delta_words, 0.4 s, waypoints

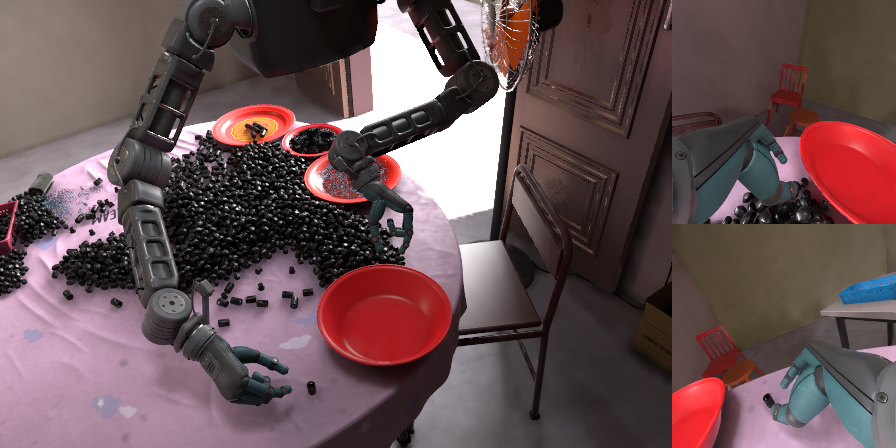R -159 767 562, 81 57 17, 21 -1 -98, 13, tips 15 27 124, 16 67 125, 6 44 74, -10 40 66. L 46 743 851, -12 77 -62, -98 0 20, 16, tips 15 -25 124, 15 -69 125, 6 -43 74, -10 -40 66. Base. Camera 807, -6 62 78, 100 9 0

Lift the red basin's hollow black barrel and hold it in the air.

R right 29 down 15 near 1 ccw 1 close 5t499499500i499501500m500500501r500500500 L right 0 open 1t500500500i500500500m500500499r500500500
